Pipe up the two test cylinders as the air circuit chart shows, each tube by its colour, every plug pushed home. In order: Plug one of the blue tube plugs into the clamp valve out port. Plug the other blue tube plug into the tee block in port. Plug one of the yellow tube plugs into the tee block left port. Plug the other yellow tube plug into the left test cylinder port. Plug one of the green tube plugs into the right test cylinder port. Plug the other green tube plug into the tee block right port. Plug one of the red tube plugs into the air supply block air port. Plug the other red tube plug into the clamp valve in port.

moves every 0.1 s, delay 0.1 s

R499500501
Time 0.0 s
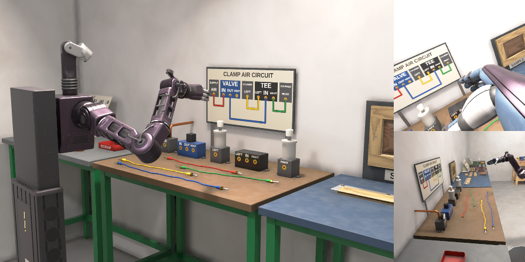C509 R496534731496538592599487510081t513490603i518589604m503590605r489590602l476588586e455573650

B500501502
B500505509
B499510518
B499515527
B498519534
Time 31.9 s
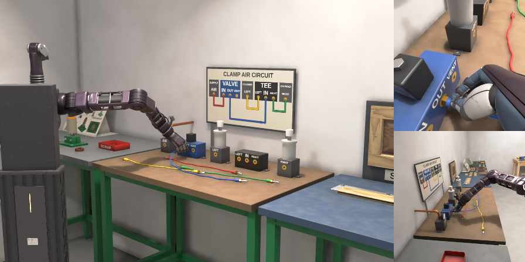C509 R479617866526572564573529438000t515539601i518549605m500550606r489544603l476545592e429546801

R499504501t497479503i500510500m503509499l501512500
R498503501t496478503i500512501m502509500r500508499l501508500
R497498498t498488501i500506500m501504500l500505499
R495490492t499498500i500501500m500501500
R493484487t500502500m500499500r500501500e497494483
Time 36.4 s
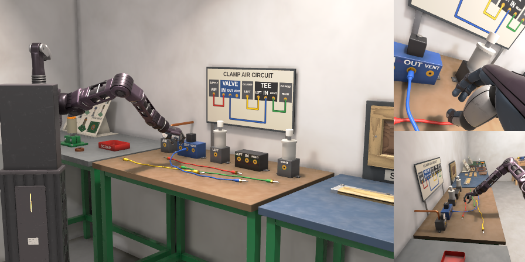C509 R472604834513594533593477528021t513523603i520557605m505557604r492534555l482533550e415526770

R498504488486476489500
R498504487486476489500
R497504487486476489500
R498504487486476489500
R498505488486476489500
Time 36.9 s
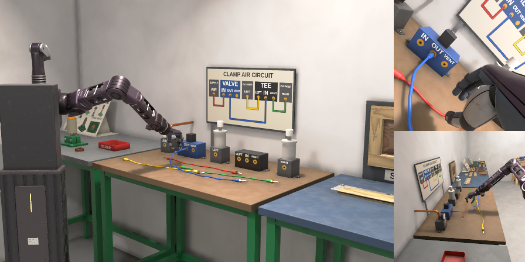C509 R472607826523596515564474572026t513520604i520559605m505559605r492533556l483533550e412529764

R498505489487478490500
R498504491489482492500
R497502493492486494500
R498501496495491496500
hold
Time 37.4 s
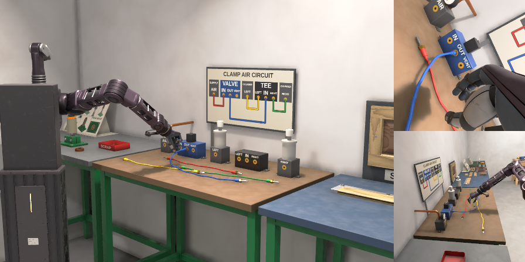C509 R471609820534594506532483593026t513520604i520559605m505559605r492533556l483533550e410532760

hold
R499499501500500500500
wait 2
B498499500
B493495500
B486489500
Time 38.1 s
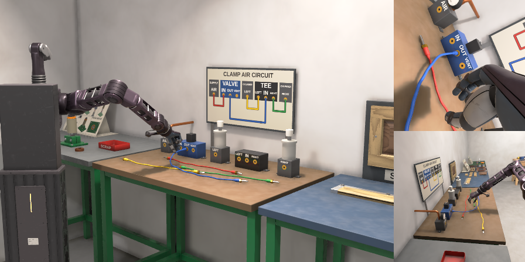C509 R472609819535594506530483594026t513520604i520559605m505559605r492533556l483533550e410533759

B479484500
R501501498500500500500 B472479500
B466474500
B460469500
B456466499
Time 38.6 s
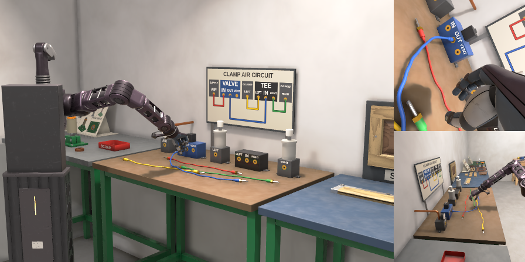C509 R482609807535594505530484594026t513520604i520559605m505559605r492533556l483533550e420533747

B451463499
B449461500
B447459500
B446458500
B445458500
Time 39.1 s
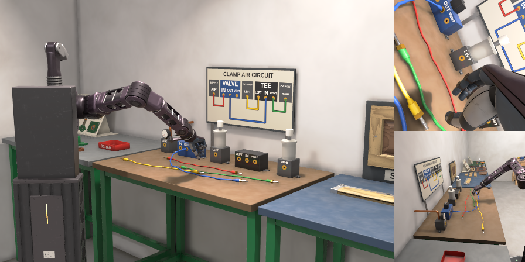C509 R504609781535594505530483594026t513520604i520559605m505559605r492533556l483533550e442533721

R499500501 B447460499
B448461499
B452463500
B455465500
B460469500
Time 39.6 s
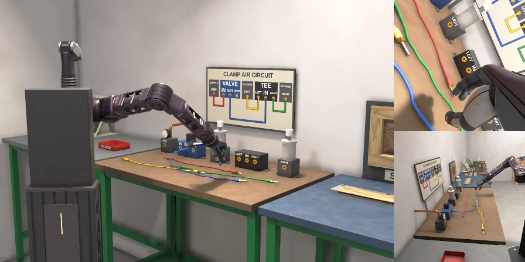C509 R527609752535594505530483594026t513520604i520559605m505559605r492533556l483533550e465532693

B465473500
B471478500
B477483499
B485488500
B492494500
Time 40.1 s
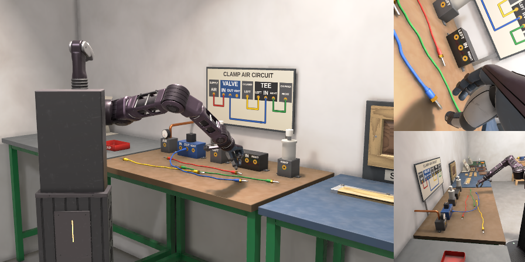C509 R541609735535594505530483594026t513520604i520559605m505559605r492533556l483533550e479532675

hold
hold
hold
hold
hold
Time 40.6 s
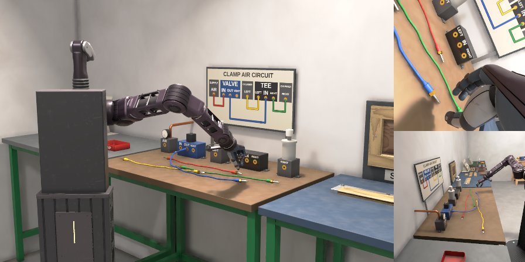C509 R542609733535594505530484594026t513520604i520559605m505559605r492533556l483533550e481532673

R499506507499500504500
R498512515498499509500
R498518522497499514500
R498522526497499516500
R498526525497499516500
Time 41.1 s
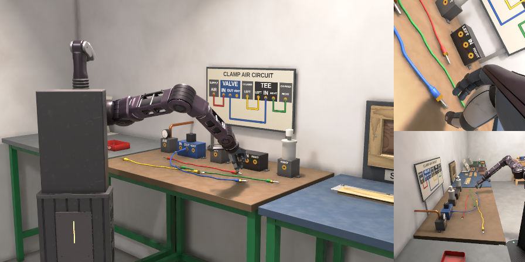C509 R542614738523597503531490594026t513520604i520559605m505559605r492533556l483533550e486533681

R498526521497499514500
R498523513498499508500
R498518507499500503500
R498510502500500501500
hold
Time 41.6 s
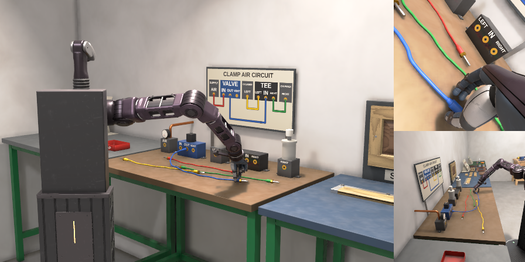C509 R541627747503600499531500595026t513520604i520559605m505559605r492533556l483533550e495540693

hold
R499502501
Rt500504500i501496500m500495500
R498501501
Ri500495500m500495500
R498501500t500504500i500495500m500495500
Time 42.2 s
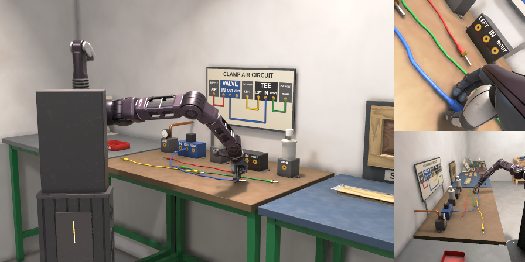C509 R541627747502600500531500595022t512522604i520557605m505556605r492533556l483533550e495540694

R498501500i500495500m500495500
Rt500503500i500494500m500495500
Rt500503500i500494500m500495500
Rt500499500i500494500m500499500
Ri500493499m500501499
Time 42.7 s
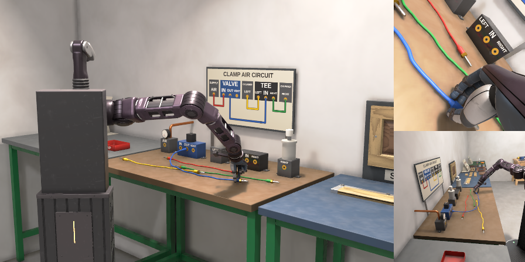C509 R541627747502600500531499595012t513526604i520551606m505549606r492533556l483533550e495540694

Ri499493499
Rt500506499i499496499m500496499r500500499
Rt501516495i498494497m499492497r500500498l500500498
R499500499t503523492i497490495m499489496r500500497
R499492499499499498500t503524491i497488495m499489495l500500498
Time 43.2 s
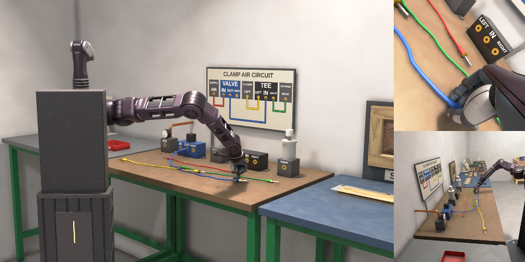C509 R540627747502600500531499595009t512526604i520546606m505548605r492533555l483533549e495540694

R498482500500500495500r500500498l500500498
R497479500503500489500i498488495m500489495r500500498
R496480500504500484500t503524490i498487494m500488494r500500498l501500498
R496483500504500483500r500500498
R497485500504500484500
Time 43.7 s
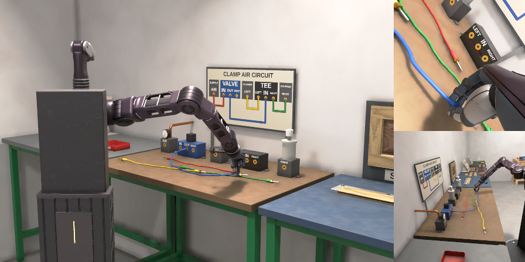C509 R540620747517599503530492595007t512527604i520546605m506548605r492533551l482533546e491535688

R498488500504500486500i496488495r500500498l500500498
R498491501503500490500
R498495501501500495500
R498498501500499498500
R499499501m499487494r500501499l500501499
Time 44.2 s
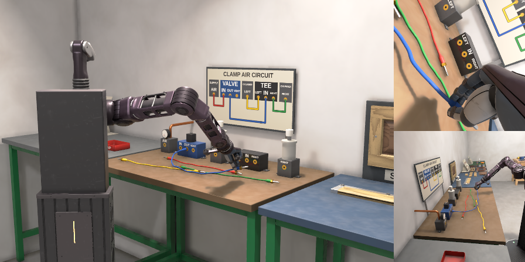C509 R540614747537592508527481594007t512527604i519546606m506548605r492533549l482533544e487535680

hold
hold
hold
Rt503525490i498487495r499501499l500501500 B500499500
B502492500
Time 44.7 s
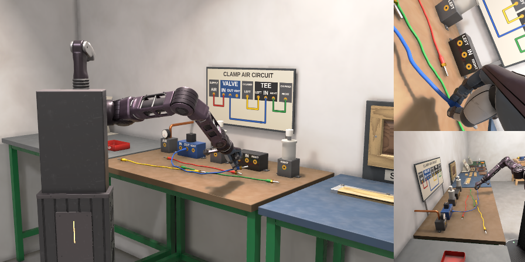C509 R540614747538592508526481594007t512527604i518545605m508547605r492534548l482534543e487535680

B504480499
B505468499
B506462499
B506463499
B505472499
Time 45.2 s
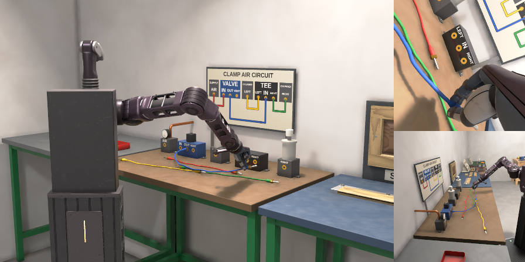C509 R553614749538592508527481594007t512526605i517545606m508547605r491535547l482535543e499536683

B503485499
hold
hold
hold
hold
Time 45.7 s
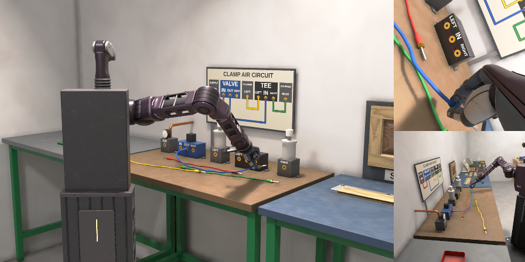C509 R560614750538592508527480594007t512526605i517545606m508547605r491535547l482535543e506535684

hold
hold
hold
hold
hold
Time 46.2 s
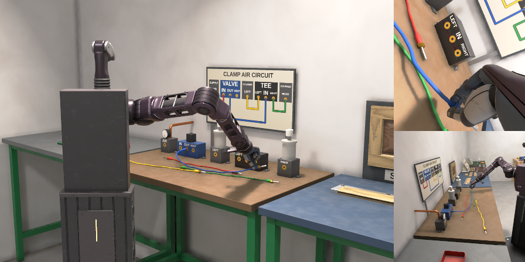C509 R560614750538592508527481594007t512526605i517545606m508547605r491535547l482535543e506535684

hold
R497498506497495501500
R494497511494490501500
R492496516492485502500
R491494520490482503500
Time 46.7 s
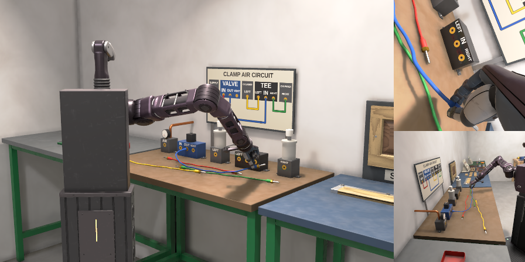C509 R559613753536593507518486597007t512526605i517545606m508547605r491535547l482535543e507533686

R490494522489479503500
R489496522489478503500
R489497522488478503500
R489498523488478503500
R489500523488478503500
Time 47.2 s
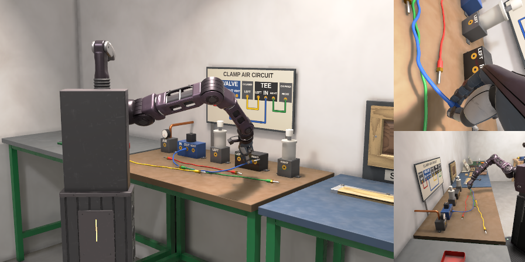C509 R554611764529596499479507597007t512526605i517545606m508547605r491535547l482535543e512527700

R489502523489478503500
R488503525489478503500
R488505526489479503500e510518530
R486509530489480503500e510525532
R484511533490482502500e509530532
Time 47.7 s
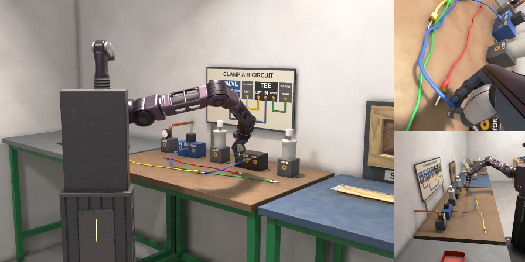C509 R548613776526596490442524578007t512526605i517545606m508547605r491535547l482535543e518531716

R485511528492487501500
R488509521495491501500
R493505511
R497501504
hold
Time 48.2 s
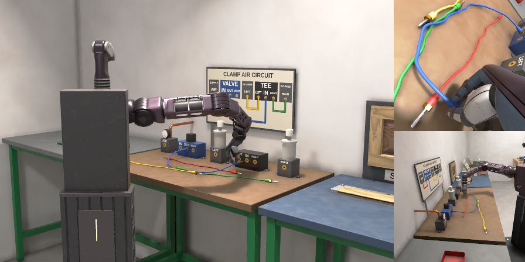C509 R542618787526595484428530563007t512526605i517545606m508547605r491535547l482535543e520543728

hold
hold
hold
hold
hold
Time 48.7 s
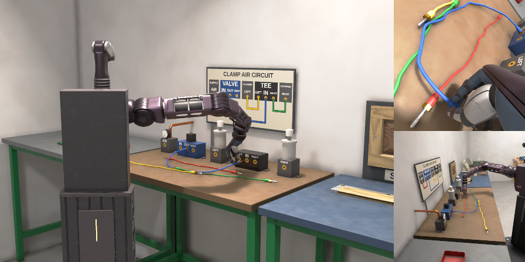C509 R542618788526595485428529563007t512526605i517545606m508547605r491535547l482535543e520543728

hold
R499499500499499500500
hold
R498500500500500500500
hold
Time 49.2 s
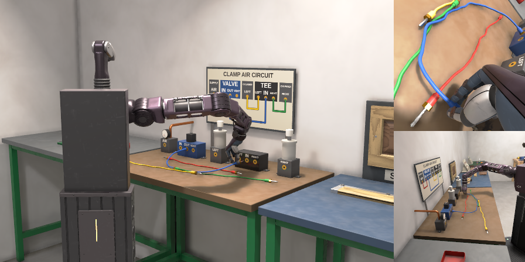C509 R543618787526595484428530562007t512526605i517545606m508547605r491535547l482535543e520544728

hold
R499499500
R501499503500499500500
R505499508499498500500
R508499511498497501500
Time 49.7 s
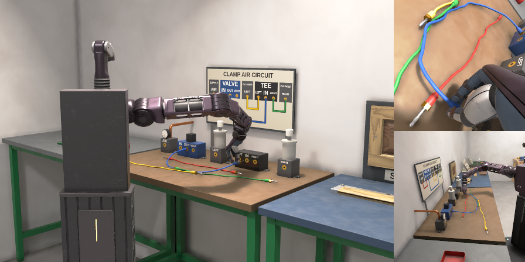C509 R543618788526595484427530562007t512526605i517545606m508546605r491535547l482535543e520544729

R508500510498497501500
R506500509
R504499507
R504499506500500500500
R505499505
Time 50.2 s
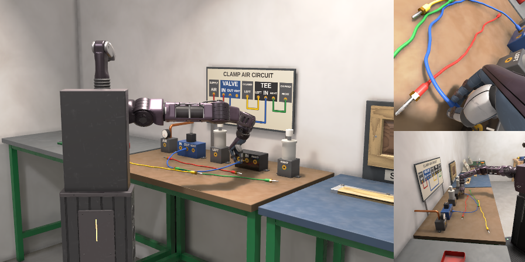C509 R547618793525595483425530559007t512526605i517545606m508546605r491535547l482535543e520553735

R505500506
R505500506
R505499505t503526490i500486494m496487494r500501499
R505499505
R504500505
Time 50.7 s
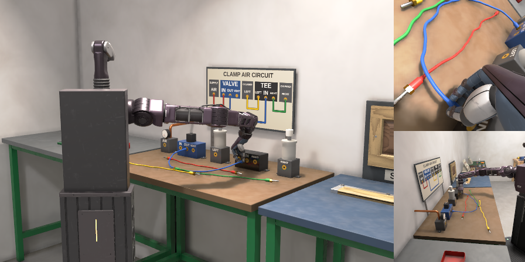C509 R550618796525595483425530559006t514526605i523545606m503546606r491535547l482535543e519558740

R503500504t500527489i493489495r500501500
R502500503502499498500
R501501502506498495500
R500502500509497492500
R499501499512495490500
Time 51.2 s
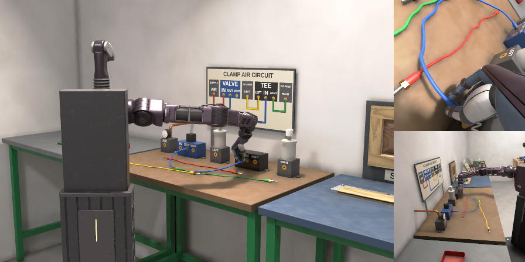C509 R551618797529595489425530559006t515527605i523545606m500546606r492536547l482535543e519557739

R498501499514494489500
R498501499515494488500
R499501499515495488500i494487494
R499503499515495489500
R499503499515494489500
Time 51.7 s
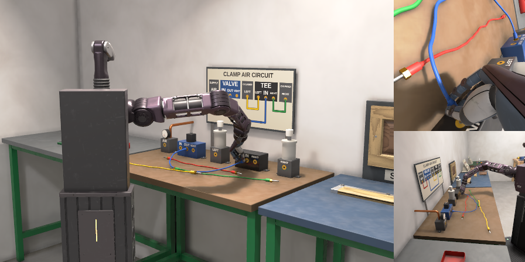C509 R550618796548586517425530559005t515527605i520546606m501545605r492536547l482535543e520542728

R500503500514494489500
R501503501511496492500
R502502502505499496500
hold
hold
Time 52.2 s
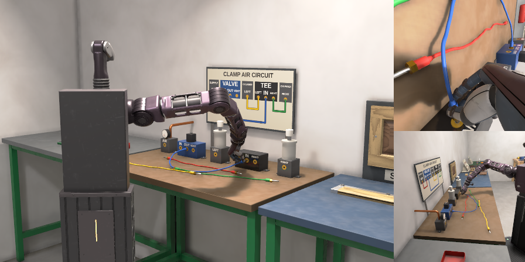C509 R550618796556575534425530558005t513527605i519546606m501544605r492536547l482535543e520539721

Rt503531485i497482492m503487492
R504501504t507544471i495474486m503480486
R506502504t509550459i492470481m501475480
R508502505m498473479
R509503506t508549459i490469481
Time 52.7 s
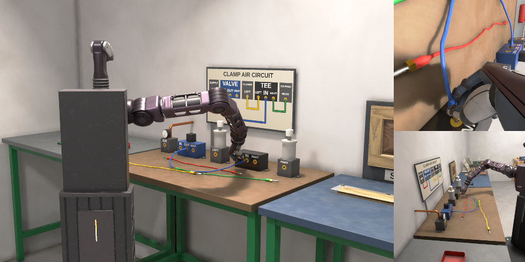C509 R550618796556575534424530558004t514529604i521546606m505546606r492536547l482535543e520539722

R510503508501501499500m498472478
R511503508
R511503509t508548459i488468480m497470477
hold
R510504509
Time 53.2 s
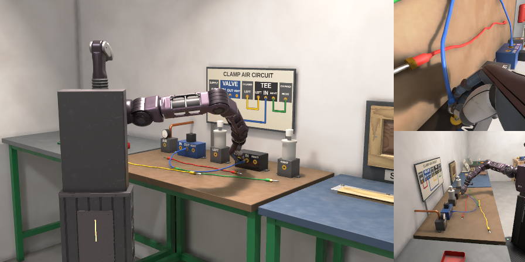C509 R551618796556576534424529558003t514532603i523547607m505547607r492536547l482535543e520540722

R512504511
R514504514
R515504516
R515504517t508546461
hold
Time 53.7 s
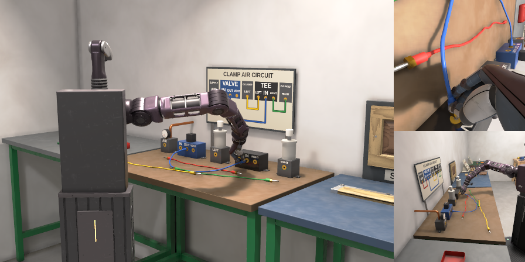C509 R551618796555576534424530558003t515533602i524548607m506548607r492536547l482535543e520541723

R515505516
R504505505499500500500
hold
R504505506
hold
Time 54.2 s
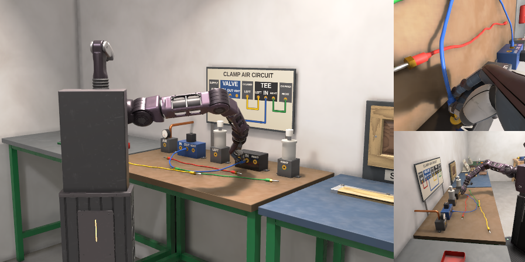C509 R551618796554577533423530557002t514532602i524548607m505547607r492536547l482535543e520540723

hold
R504504507
R503503506
R503503505
R502503504
R502502504
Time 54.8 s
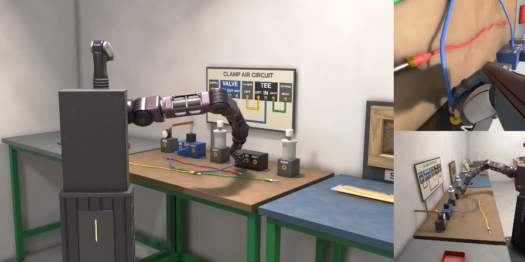C509 R551618796555577533423530557002t514533602i524548607m505547607r492536547l482535543e520540723

R501502503
hold
R502501504
R504500506
R506500509
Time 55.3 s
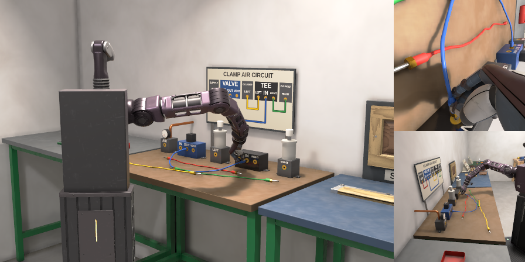C509 R551618796555577533423530557002t513533602i523548607m505548607r492536547l482535543e520539722

R509500511
R511500512
R512501513
R511501513t510543464
R506502507m496468475
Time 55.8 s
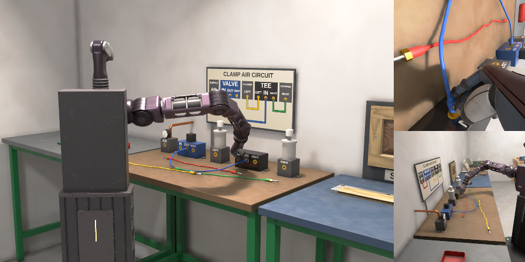C509 R553617798554577533423530557000t511536601i524548607m505547607r492536547l482535543e520542724

hold
R507502508
R509502510t511543462i485465479
R511503512
R512503514
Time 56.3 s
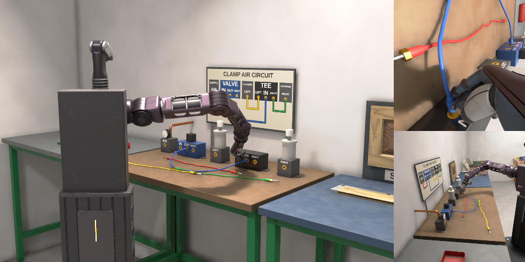C509 R553617799554578532423530556000t512537602i525549607m506547608r492536547l482535543e520542725

R513504514
R513505513502501499500
hold
hold
R509505509t509543463i483466481m496469477
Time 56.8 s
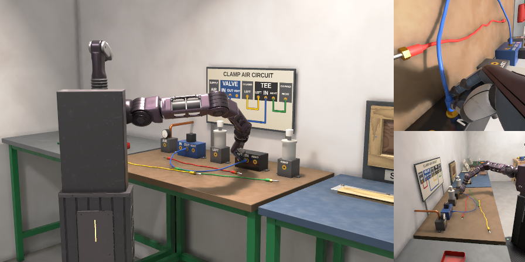C509 R553616799553578532423530556000t514537602i526549607m506547608r492536547l482535543e520543726

R505505506t507537472i486470485m497474481r500500501l500500501
R503505504t502515492i492486493m499492492l501498502
R502505503t500488502i495505498m500509497r500497505l500499504
R502504503t500482503i496512499m500514499r500498506l500499506
R500501503t501480502i497511498m500515501r500499505
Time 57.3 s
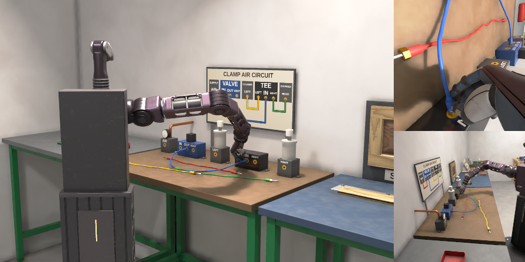C509 R553617799555577533423530557005t512533602i522552606m505549604r492534551l482534546e520541725

R493493497t501484501i498507499m500507501r500500503l501499502
R487483492t500496500i499501499m500501500r500500502l500500501
R482476489t500502500i499499500
R479472488
R479472488
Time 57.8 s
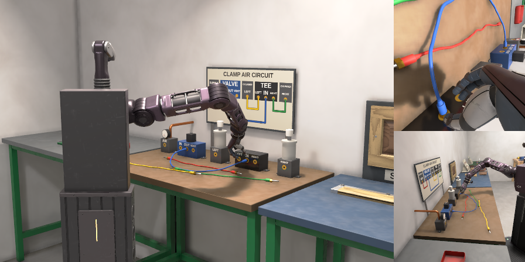C509 R548610796555577533424530557029t513518604i520560605m505559605r492534555l482533550e519534721

R481474490
R484479492
R488485494
R493492497
hold
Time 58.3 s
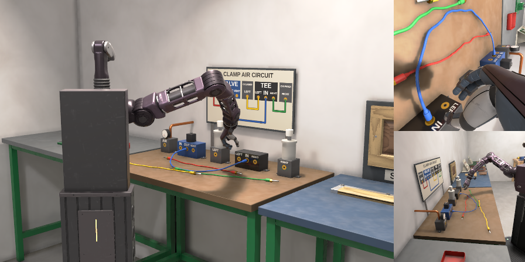C509 R540599791555577533424530557028t513519604i520560605m505559605r492534555l482533550e514521714

hold
hold
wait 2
R499499499
hold
hold
